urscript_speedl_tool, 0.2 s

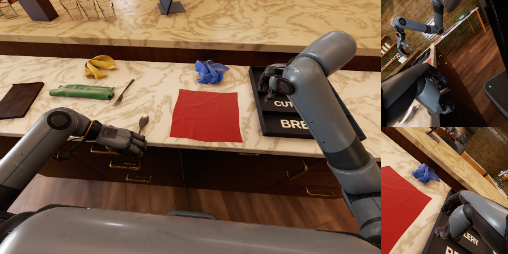R 259 368 393, 0 100 -1, 8 1 100, 41, tips 17 18 124, 26 75 124, 6 75 124, -15 75 121. L -208 509 232, 22 98 0, -97 22 4, 45, tips 17 -16 123, 26 -78 124, 6 -78 125, -15 -78 121. Base. Head 5 56. Camera 510, 0 83 56, 100 0 0

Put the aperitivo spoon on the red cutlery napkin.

speedl(in_tool([0.000, 0.000, 0.000, 0.00, 0.00, 0.00]), a=5) # right
rq_move(148) # right
set_thumb([0.000, 0.000, 0.000]) # right
set_index([0.000, 0.000, 0.000]) # right
set_middle([0.000, 0.000, 0.000]) # right
set_ring([0.000, 0.000, 0.000]) # right
speedl(in_tool([-0.003, -0.002, -0.007, 0.57, -0.01, -0.09]), a=5) # left
rq_move(134) # left
set_thumb([0.000, 0.000, 0.000]) # left
set_index([0.000, 0.000, 0.000]) # left
set_middle([0.000, 0.000, 0.000]) # left
set_ring([0.000, 0.000, 0.000]) # left
set_base([0.000, 0.000, 0.00])
set_head([0.00, 0.00])
